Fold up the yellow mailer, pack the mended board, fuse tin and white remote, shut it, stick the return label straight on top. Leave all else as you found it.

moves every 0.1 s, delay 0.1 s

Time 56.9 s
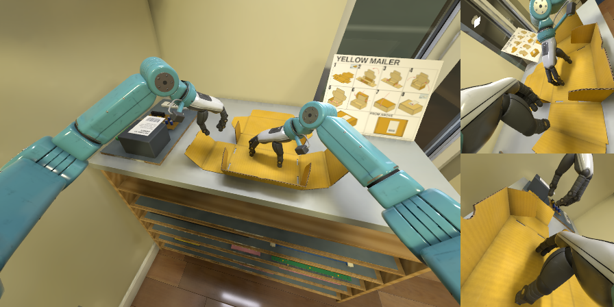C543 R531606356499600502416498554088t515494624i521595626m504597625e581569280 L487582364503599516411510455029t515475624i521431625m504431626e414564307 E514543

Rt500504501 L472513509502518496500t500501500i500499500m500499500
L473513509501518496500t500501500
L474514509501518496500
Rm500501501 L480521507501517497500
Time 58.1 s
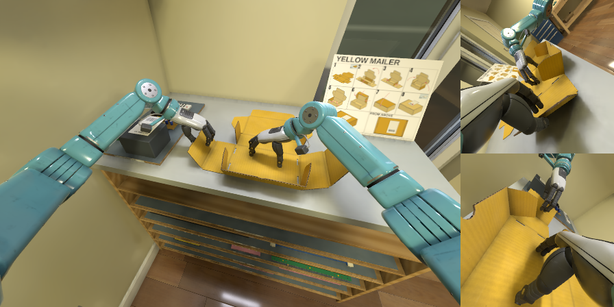C543 R531606356499600502416498554088t515493624i521596626m504597625e581569280 L478598366517598513402517507019t515471624i521437625m504437625e414570305 E514543

Lt501490497i500505498m500503499
L501502501t502483495i500509497m500505498
Lt501488496i500506498m500503498
Lt501491498i500504499m500502499
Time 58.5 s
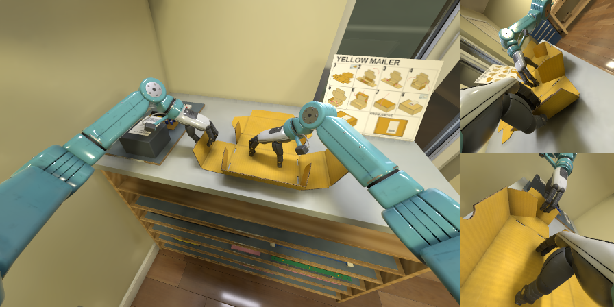C543 R531606356499600502416498554088t515493624i521596626m504597625e581569280 L480598366517598513402516508005t516462622i521444623m504441624e415569306 E514543

Lt501495498i500502499
Lt501493498i500504499m500503500
L501500501500500501500t501493498i499505499m500504500
L506493500501500505500
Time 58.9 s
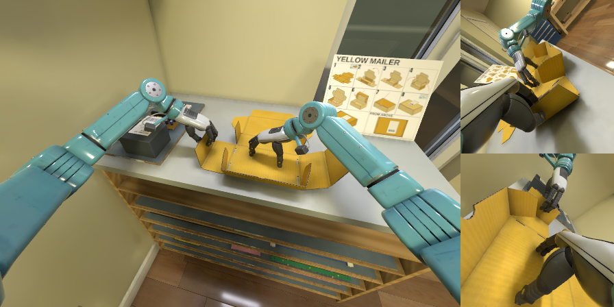C543 R531606356499600502416498554088t515493624i521596626m504597625e581569280 L480598366517598513402516508001t516459621i521445623m504442624e415569306 E514543

L511484499501500509500t501492497i499506498m500504499
L515478498501500510500t501490497i500507498m500504499
L516476498500500510500
L518475497500500510500m500504499
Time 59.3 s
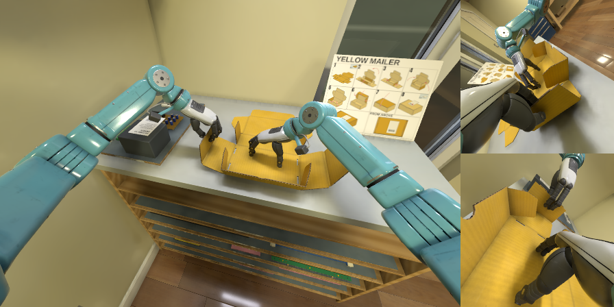C543 R531606356499600502416498554088t515493624i521596626m504597625e581569280 L484590365505599514400503508000t516459622i521446623m504443624e418565308 E514543

L520477497501500509500t501489496i500507497m500505498
L522480496501500508500m500506498
L522484496501500506500i499508497
L520488497500500505500
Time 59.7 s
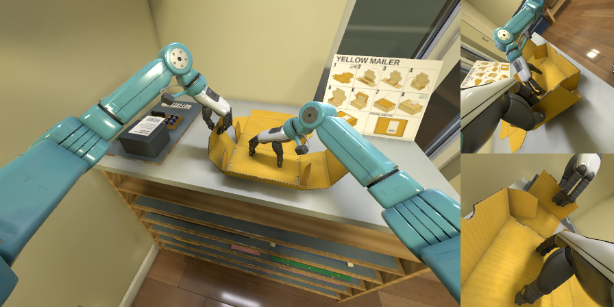C543 R531606356499600502416498554088t515493624i521596626m504597625e581569280 L492581363492599515401491508000t516459622i521446624m504443625e426557313 E514543

L517492497500500504500t501491497i499506498m500504498
L511495499t500497499i500502499m500501499
Lt500501500i501499500m500499500
Li501499500m500499500
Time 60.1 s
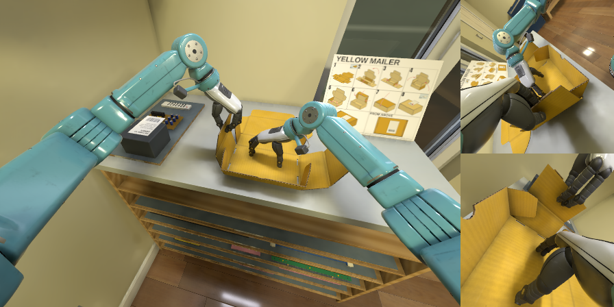C543 R531606356499600502416498554088t515493624i521596626m504597625e581569280 L497578361487598515401486508001t516460623i521446624m504443625e432554315 E514543

L501500501t500501500i501498500m500498500
L501502501
hold
Lt500500499
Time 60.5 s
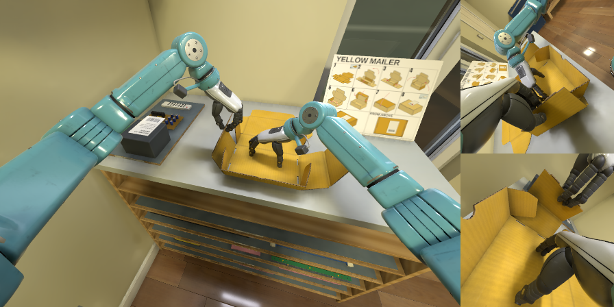C543 R531606356499600502416498554088t515493624i521596626m504597625e581569280 L498578361488598515401486508004t515462623i522444624m504441625e433553315 E514543

L500500502t500502499i500498500m500498500
L495492503500500498500t500506500i500495500m500495500
L491483505500500496500t500507501i499495501m500497500
L489477509500500494500t500514502i499490501m500492500
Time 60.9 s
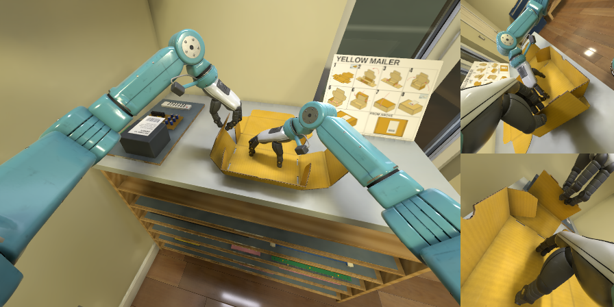C543 R531606356499600502416498554088t515493624i521596626m504597625e580569280 L496575362490598515401488508011t515466622i522441624m504438625e432553315 E514543

L493476515500500493500t500509502i499494501m500496500
L507487526501499493500t500506501i500494500m500495500
L521501535503499494500t500500501i500498500m500499500
L528511539505499495500
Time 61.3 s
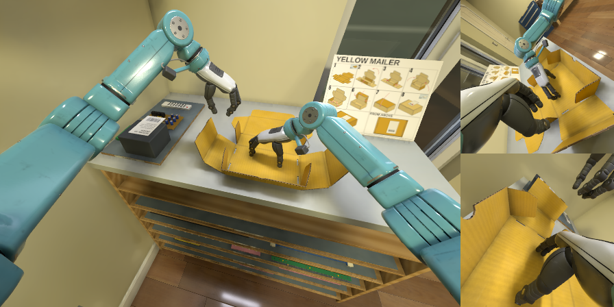C543 R532606356499600502416498554088t515493624i521596626m504597625e581569280 L497568370500599517400498508028t515476624i521433625m504432625e433549316 E514543

L528515538505499495500t500498500i500499500
L522526533505498495500i500500501
L516534527505498495500
Rt500505501 L510535521503498496500i500501500
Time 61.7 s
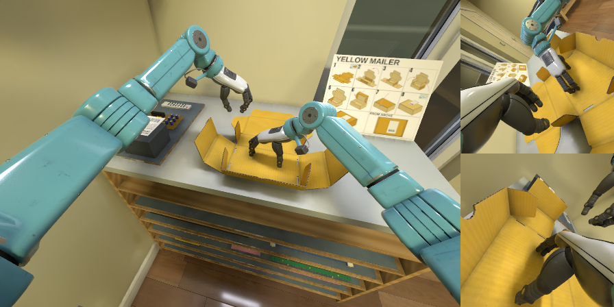C543 R531606356499600502416498554088t515493624i521596626m504597625e580569280 L507576384507597523400505506027t515474624i521432626m504432625e449545316 E514543

L507527515502499497500
L504515508
L502506504
hold
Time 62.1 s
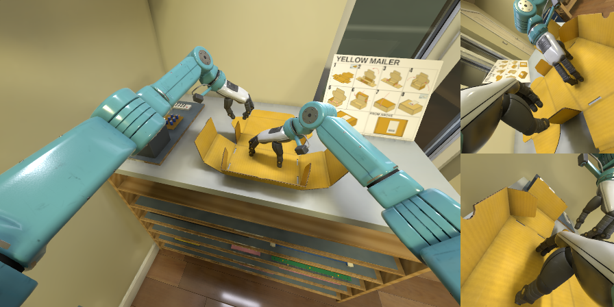C543 R531606356499600502416498554088t515493624i521596626m504597625e580569280 L509584389510596525401509505026t515474624i521433625m504432625e457545315 E514543

hold
hold
L500502502
L500506502
L500512502
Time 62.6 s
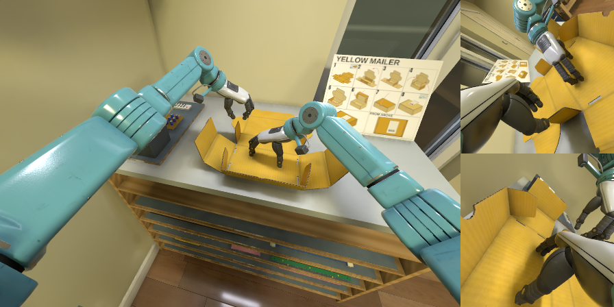C543 R531606356499600502416498554088t515493624i521596626m504597625e581569280 L509584389510596525401509505026t515474624i521433625m504432625e458545315 E514543

L500519502t500498500i500501500
L500522502t500493498i500504499m500502499
L500522502t500499500i501500500m501500500
L500522502t500493498i500504499m500503499
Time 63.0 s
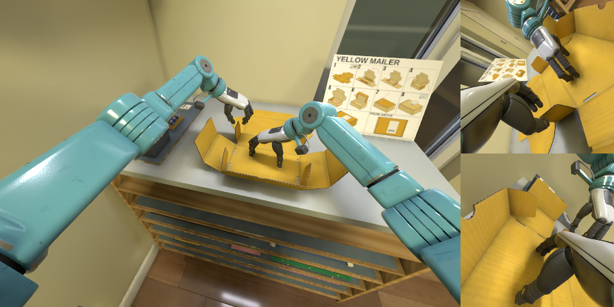C543 R531606356499600502416498554088t515493624i521596626m504597625e581569280 L509591389510596525401509505023t515472624i521434625m504432625e458547315 E514543

L501516502t501488497i500508498m500504499
Lt500501501i500500501m500501501
Lt500502501i500499501m500499501
L500501502t499508502i500495501m500500501
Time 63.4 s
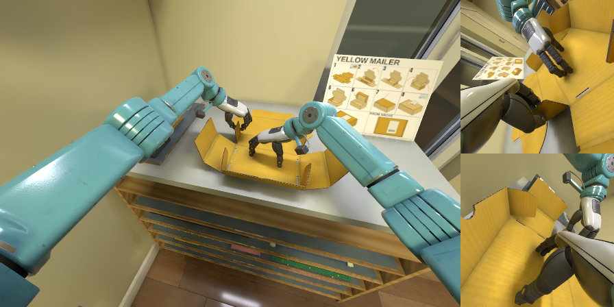C543 R531606356499600502416498554088t515493624i521596626m504597625e581569280 L509597389510596525401509505010t516463622i521440624m504436624e460549315 E514543

Lt500499501i500504500m500505500e495504500
Li500504500m500505500e495504500
Lt500496500m500505500e498502499
L501501501500500500500t500495500i500504500m500505500e499500499
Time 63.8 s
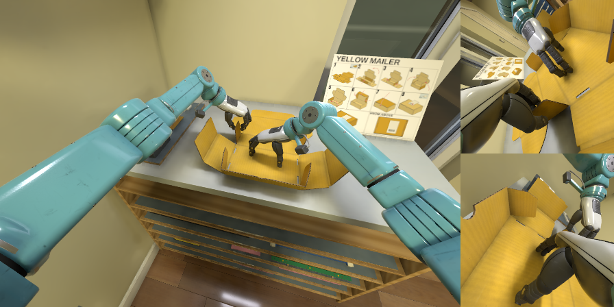C543 R531606356499600502416498554088t515493624i521596626m504597625e581568280 L509597389510596525400509505014t515467624i521439625m504438625e459549315 E514543

Lt500495500i500504500m500505500
Li500504500m500505500
L500502502t500496500i500505500m500505500
Lt499500500i500505500m500501500
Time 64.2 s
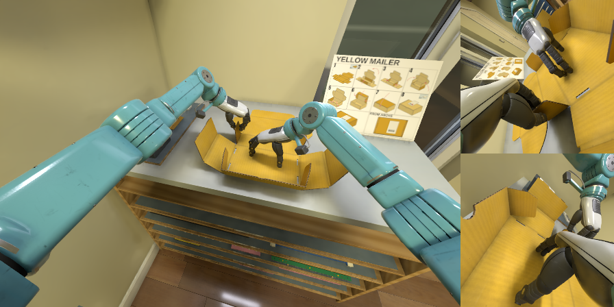C543 R531606356499600502416498554088t515493624i521596626m504597625e581569280 L509597389510596526401509505004t515463625i521444625m504443625e459550315 E514543

Li500505500
Lt501489496i499505498m500504498
Lt503478491i499510494m500508496
Lt504470486i498515491m501510495
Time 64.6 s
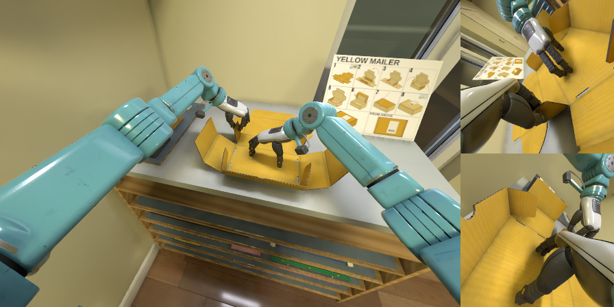C543 R531606356499600502416498554088t515493624i521596626m504597625e581569280 L509597389510596526401509505001t515463625i521448626m504445625e460549315 E514543

L500499501501500500500t504472487m501510495
L499496497503500501500t504473488i497514493
L498495492505500501500i493512494
Ri500499500 L498493488506501501500t503473487
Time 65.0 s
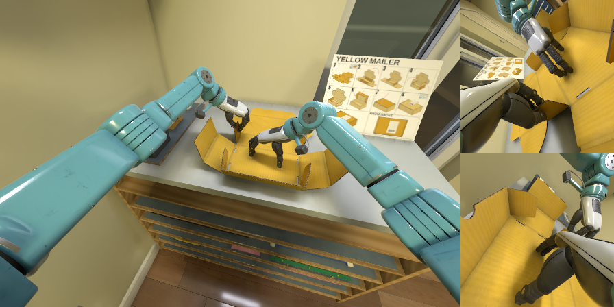C543 R531606356499600502416498554088t515493624i521596626m504597625e580569280 L509596389509596528400508505000t516461624i527450624m504446625e454554315 E514543

L497492484507501501500
L496492481508501501500
L496494478509501501500
Rt500505501i500501500 L497496477509501501500t506474488i500516492
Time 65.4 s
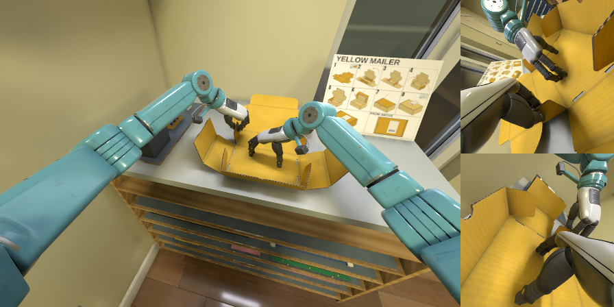C543 R531606356499600502416498554088t515493624i521595626m505597625e581569280 L507594382507592538400505507000t513459624i520448624m504445625e438563313 E514543

Rt500505501 L497499476509502501500
L496502476509502501500
L496506477509502501500
Rt499507501i500499500 L497511478508502501500
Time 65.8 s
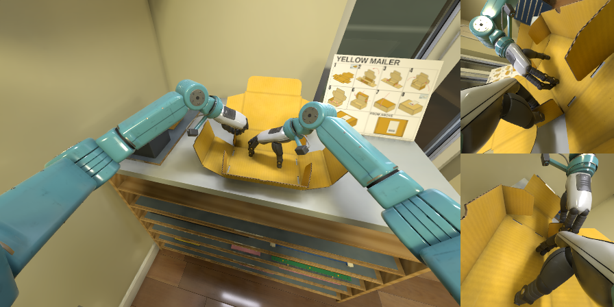C543 R531606356499600502416498554089t516492624i521596626m506597625e581569280 L506593374507585552400502509000t512459624i517448624m504446624e426568310 E514543

L497515480506501501500
L497518482504501501500t509474488e484508491
L497519487
Rt500506501 L497517491
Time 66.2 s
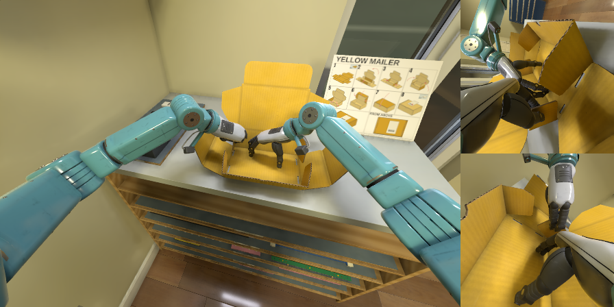C543 R531606356499600502416498554089t516493624i521596626m505598625e580569280 L505596366507578562401501511000t512459623i517447624m504447624e418573306 E514543

Rt500505501i500501500 L498513496
hold
Rt500504501 L500508502499500501500
Rm499500501 Li503517492m500507498
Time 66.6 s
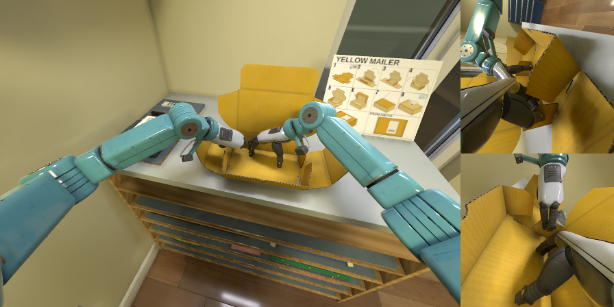C543 R531606356499600502416498554089t516493624i521596626m505598625e581569280 L504599363508578562401500512000t513459624i517447624m504447624e416574304 E514543

hold
hold
Rt500505501
Rm499499501
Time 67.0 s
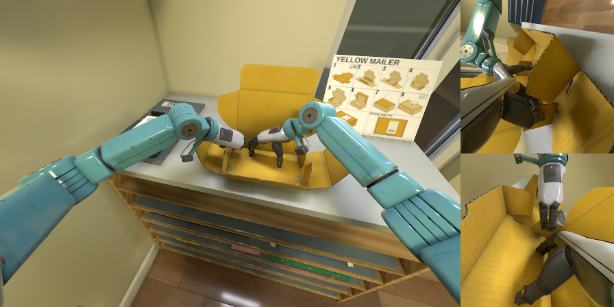C543 R531606356499600502416498554089t516493624i521597626m505598625e581569280 L504599363508577563401500512000t513459624i520447625m504447624e416574304 E514543

R504512500
R504503500t500504501i500501500m499500501
R505491499499501500500t500501501i500503500m499502501
R509477495500504501500t499498500i500504499
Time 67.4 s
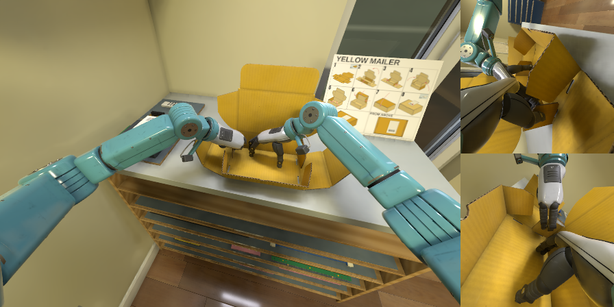C543 R532606355499600501416499554087t516496624i521597626m505599625e581569280 L504598363508578563401501512000t514459624i520447625m504447625e416574304 E514543

R514466490501508502500t499499500i500501500m499500500
R523466483501513504500
R529468478501516505500t500502500i500498500m500498500 L499508502
R531469475501517505500t500503501i500497501m501500500
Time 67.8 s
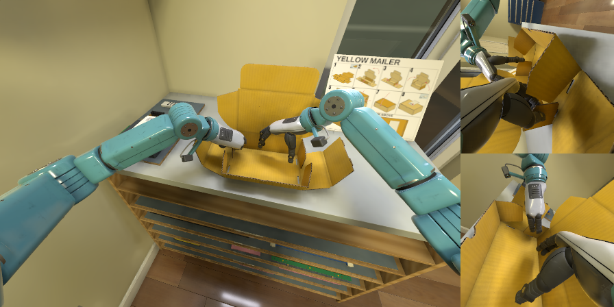C543 R539592350495600503425494565090t515495625i521599626m504599626e591568276 L504598362508578562401501512000t514459624i520447625m504447625e416574304 E514543

R531470475501517505500t500508501i500494501m500498500
R531471476501517505500t500501500i500500499m500500499
R531473477501517505500t500504500i500498500m500498500
R530481478502517505500t500497499i500502499m500499500
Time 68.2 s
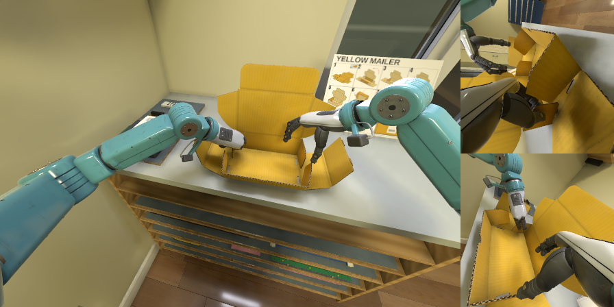C543 R552579339490599508444487582082t515499625i521595626m504598625e606569266 L504598363508578562401501512000t514459624i520447625m504447625e416574304 E514543

R530490479504516505500i500501500e527502468
R530498481506516504500e526504465
R530502482506516503500t500496500i500503500m500502500
R529505483506516504500t500496500i500503500m500503500
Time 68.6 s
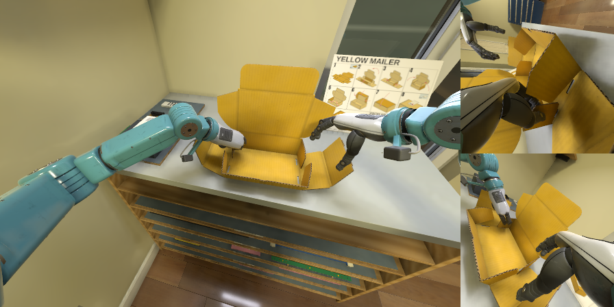C543 R565575331486597519467478592084t515497625i521597626m504597625e618570253 L504598363508578562401501512000t514459624i520447625m504447625e416574304 E514543

R529505483507516504500t500496500i500503500m500504500
R529506483507516503500i500502500m500503500
R527508484505516503500t500498500i500502500m500503500
R522515487502515503500
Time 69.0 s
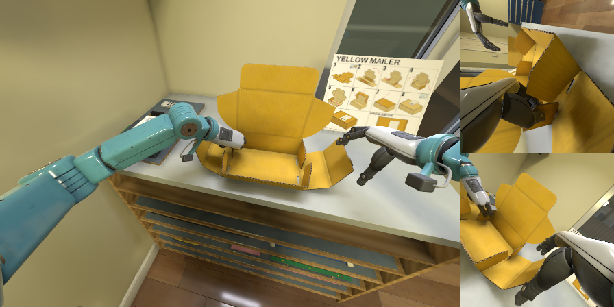C543 R577577324487594532491467594093t515493625i521601626m504601625e626572236 L504598363508578562401501512000t514459624i520447625m504447625e416574304 E514543

R515523491497514503500m500501500
R504533496491513502500
R493536501489510501500
R481524505494508500500t500499500 Lt508474488m501506497
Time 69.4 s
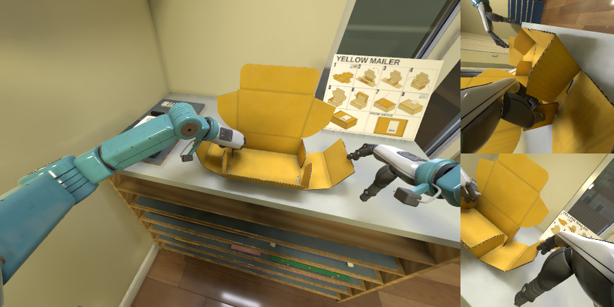C543 R582588320489595528511474596095t515492624i521602625m504602625e627575229 L504598363508578562401500512000t514459624i520447625m504447625e416574304 E514543

R472509506501507499500i500501500m500501500
R468501506504506499500t500499500
R467499506506505499500t500498499i500502499m501502500
R468498506507505498500m501502500
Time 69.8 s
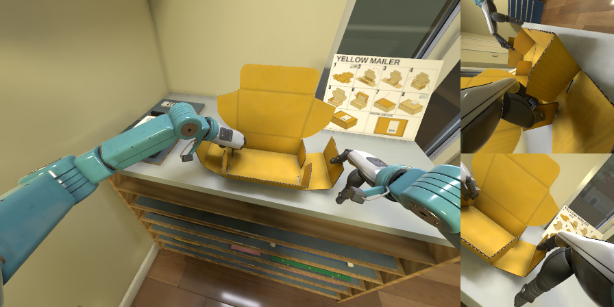C543 R571591322493595530521472594096t515491624i522602625m503603625e619583238 L504598363508578562401500512000t514459624i520447625m504447624e416574304 E514543

R467498506507505498500i499503499m503503500
R468499507505505498500t500499500
R469500507504504497500t500501501i497502499m505499501
R472500507501502497500i496501499m506496501
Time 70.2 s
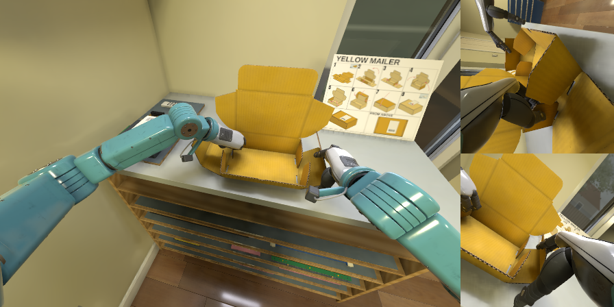C543 R559589325500592540529462588096t515489623i524604625m497609624e608589248 L504599363508578562401500512000t515459624i520447625m504447624e416574304 E514543

R477501507499501498500i495500500m508493502e481500519
R486503505m510491502
Ri494501499m512489503
Rm513487503
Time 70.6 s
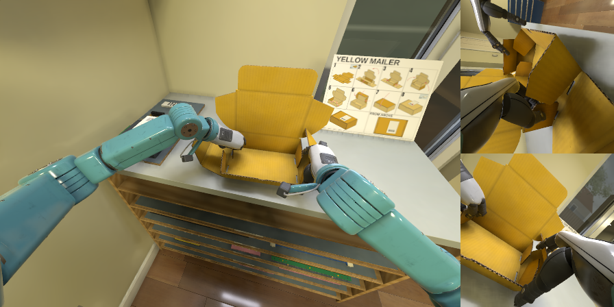C543 R552589326505591541532459586096t515491624i524603625m495611623e599591256 L504599363508578562401500512000t515459624i520447625m504447624e416574304 E514543

Ri493501499m514485503
Ri493503499m514484503
Ri492503499m515482503
Ri492503499m516480503
R496509503i491502499m516479503
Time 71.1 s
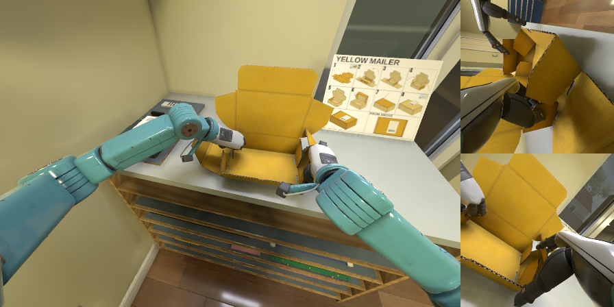C543 R552588326506591542532459585096t515491624i524603625m496610623e599591256 L504599363508578562401500512000t515459624i520447625m504447624e416574304 E514543

R495514504t500503501i493499500m515485503
R494515505496496502500i496497500m511489502
R495511506494496502500t500505501i498497500m507490502
R496507507493496501500t500504500i498499499m507490502 Li500519491m500503499
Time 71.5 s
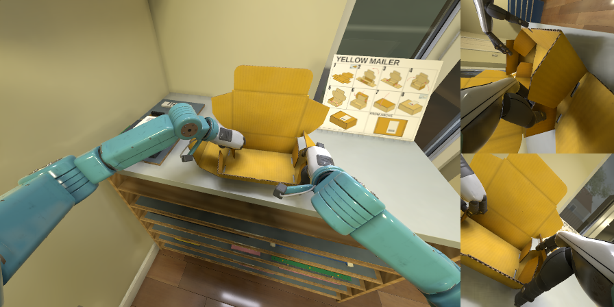C543 R551591327506591541532459585096t515492624i523598627m497611623e598591256 L504599363507578562401500511000t516459624i520446625m504449624e416574304 E514543

R498504507494496501500i498500498m507488502
R499502507495497501500t500502500i498499499m505486502
R500502507495497501500t500503499i499498499m504485501 Lt505475488i500520490m500504498
R500502506494498501500t500504500i499498500
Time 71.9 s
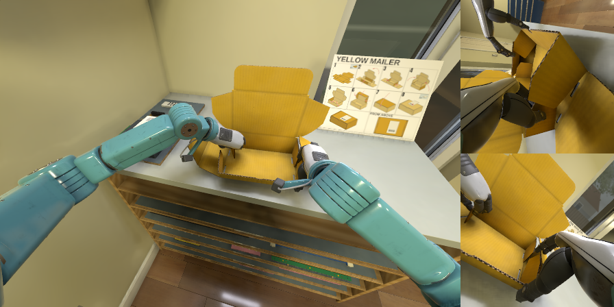C543 R550592329505593536530464589087t515496625i523592626m501604624e597590258 L504599363507578562401500512000t516459624i519446625m504448624e416574304 E514543

R500502506494498500500t500499500i498498500m503486501
R500502507t500504501m502499501 Li497518492m500503499
R500502506497499499500t501516501i499491500m501499501 Lt502474487i496517492m500502499
R499504507497500498500t502528500i500484500m501497501
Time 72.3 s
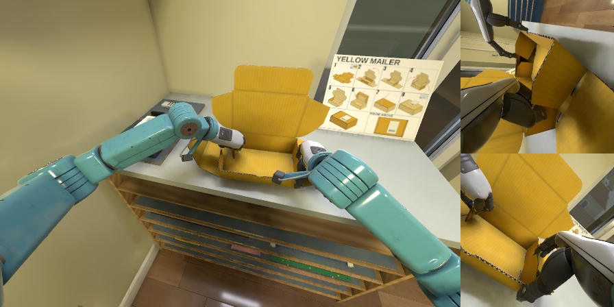C543 R550591331505595531528469591079t515497625i521589626m503592625e596589260 L504598363507578563401500511000t518459624i524446625m504449624e416574304 E514543

R500505508497501498500t502530498i500483499m501493500
R500506508497501498500t502526497i500482498m501490500
R500508507497501498500t502525493i499482496m501483499
R500508506t501520494m501483499
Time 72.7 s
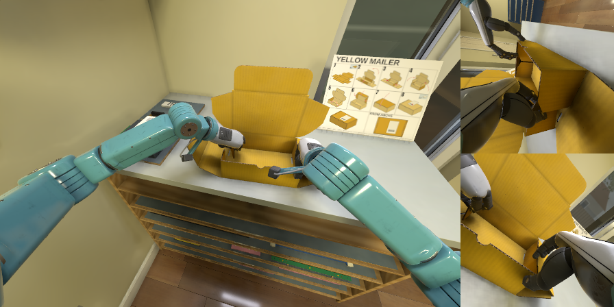C543 R550591333508595529529470591047t515520625i521572625m503591624e594587263 L503599363507578563401500511000t518459624i524446625m504449624e416574304 E514543

Rt502513497i500496499m502485500
Rt502507498i501505501m502487500
Rt502504499i501509502m502488500
Rt502503500i500508502m502489501
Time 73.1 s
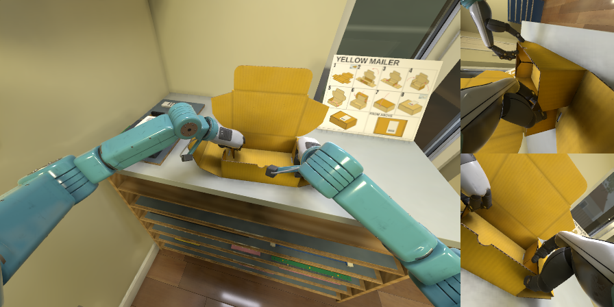C543 R550591334510595529529469591042t514519624i521562623m502590624e593587264 L503599364507578563401500511000t518459624i524446625m504449624e416574304 E514543

Rt501502500i500506502m502491501
Rt501501500i500504501 Lt501480491i496515493m500502499
Rt501501500i500503500 Lt500492497i498506498m500501500
Rt501501500i500502500m502493500 Lt500501500i501500500m500499500
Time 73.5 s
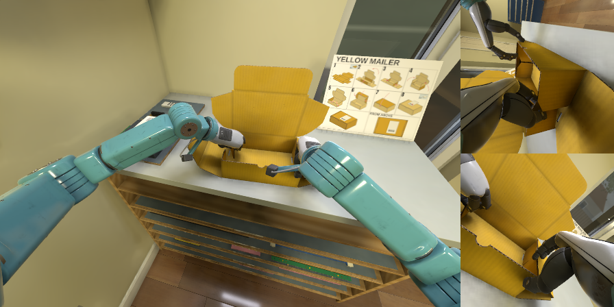C543 R550591334510595529529469591048t514516624i521571625m502588625e593587264 L503599363507578563401500511000t517459624i523446625m504448624e416574304 E514543

Rt501501500 Lt501501500i501499500
Rt501501500i500501500 Lt501501500i501498500m500498500
Lt501501500i501498500m500497500
Lt501504500i501495500m500494500
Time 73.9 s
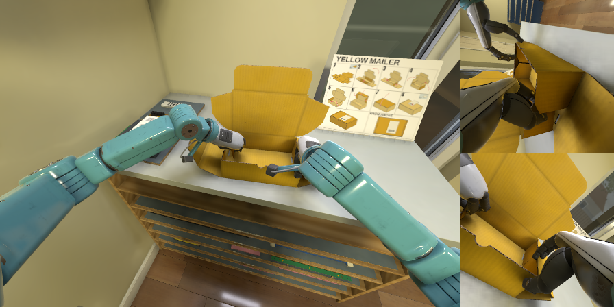C543 R550591334510595529529469591050t514515624i521573625m503588624e593587264 L504600363507578562401500512001t517462624i523444626m504447624e416574304 E514543

Rt501503500i500499500 Lt500508500i500493500m500492501
Rt501504500i500498500m502493501 Lt499507500i498495500m500493501
Rt501505500 Lt498504500
Rt501504500 L500499501t498502500m500497500
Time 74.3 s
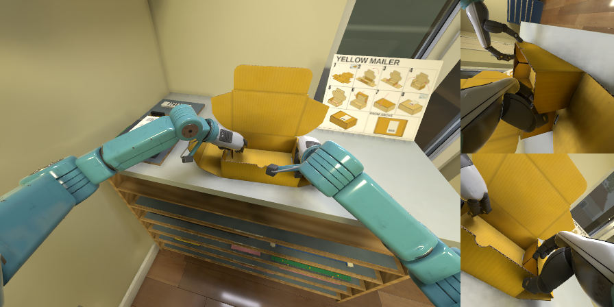C543 R550591335510595529529469591050t514515624i521572625m503588624e593587264 L504600363507579561401500512014t517468624i523437626m504440625e416574304 E514543

Rt501503500i500501500 L500491499
Rt501502500 L500480497t499501500i499499499m500498500
Rt501501500 L500472496499500500500
Ri500501500 L499468495498499499500t500502500i500497500m500498500
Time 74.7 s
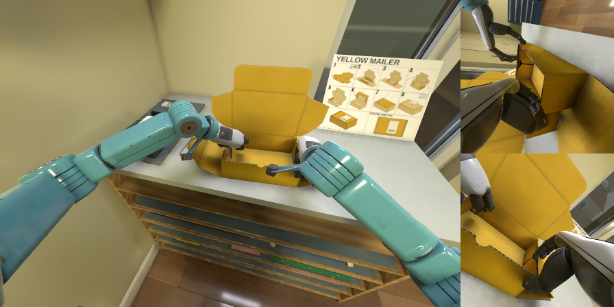C543 R550591334510595529529469591049t514516624i521572625m503588625e593587264 L504596362507578562401500512018t515470624i522437626m504437625e416573304 E514543

Rm501493501 L491466496494498498500t500503500m500498500
Rt501502500 L482467497488497497500i500497500m500497500
Rt501503500i500499500 L475470499485496495500t500503500i500497500m500497500
Rt501504500 L471476500484495494500
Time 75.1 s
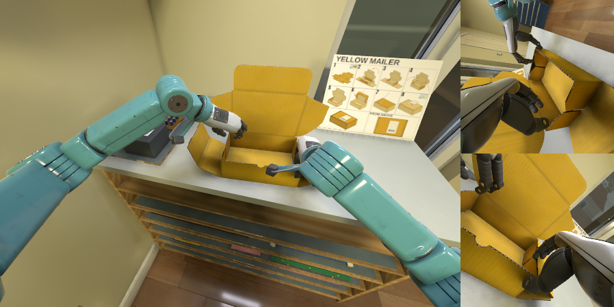C543 R550591335510595529529469591050t514515624i521573625m502588625e593587264 L500582359508583555400503509023t515473624i521434625m504434625e414566306 E514543

L461486504486495492500t500504500i500496500m500495500
L452496508489496491500t500502500i500498500m500497500
Rt501502499 L446502509492497490500t500506500i500494500m500494500
Ri500501500 L447504509493497489500t500503500i500498500m500498500
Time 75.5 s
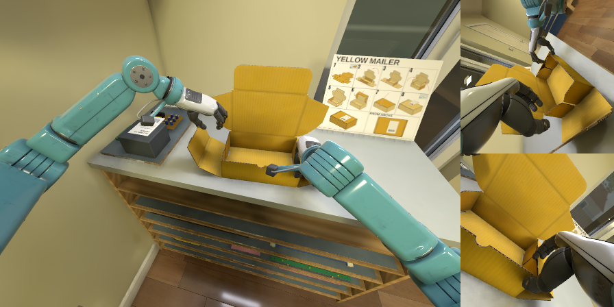C543 R550591334510595529529469591049t514515625i521572625m502588625e593587264 L484575359515591538401516501030t515476624i521430625m504430625e404563302 E514543

Rt501501500 L451510509493497489500t500507500i500493500m500494500
L457518508494498489500t500502500i500498500m500498500
Rt501502500 L473529506497499489500t500506500i500494500m500495500
Rt501504500i500499500 L490539503500499489500t500502500i500499500m500498500
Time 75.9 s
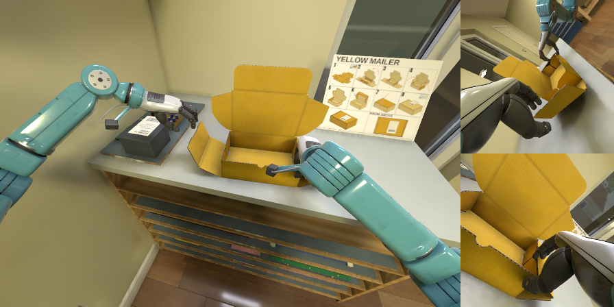C543 R550591335510595529529469591050t514515624i521573625m502588625e593587264 L464579362529591530405532495041t515481624i521425625m504425625e393566292 E514543

L499540501501500490500t500505500i500496500m500496500e497520486
L500533501501500492500
L500520501500500495500
Rt501502500i500501500 L501508501
